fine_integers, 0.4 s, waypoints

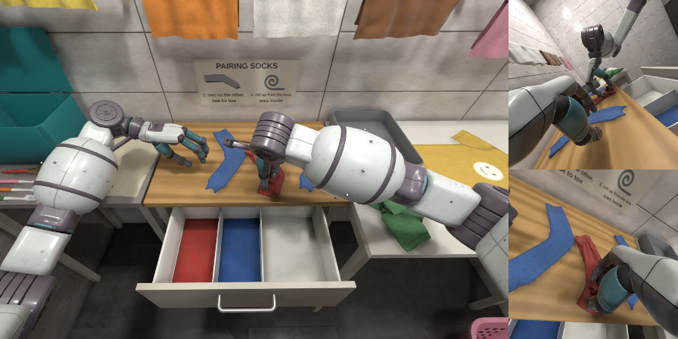R 655 -39 866, -15 5 -99, 94 -29 -16, 33, tips 22 31 153, 30 85 154, 6 86 154. L 707 187 901, 0 -50 -86, 0 86 -50, 36, tips 21 -30 154, 30 -86 155, 6 -86 155. Base. Head 0 48. Camera 208 0 1409, 67 0 -74, 0 -100 0
65534,-3928,86632,-24189,-17833,1331,3339,2181,3137,15319,2964,8478,15430,575,8554,15413,70731,18672,90133,25,30297,-8159,3629,2108,-2954,15350,2995,-8616,15478,578,-8630,15464,0,0,0,-3,8366

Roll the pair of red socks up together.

65936,-4096,86486,-23813,-17556,1786,2802,2182,3479,15269,2962,8197,15416,576,8171,15406,70755,18670,90114,24,30301,-8163,3650,2092,-2970,15349,2998,-8611,15481,576,-8625,15468,-10,1,-2,-3,8347
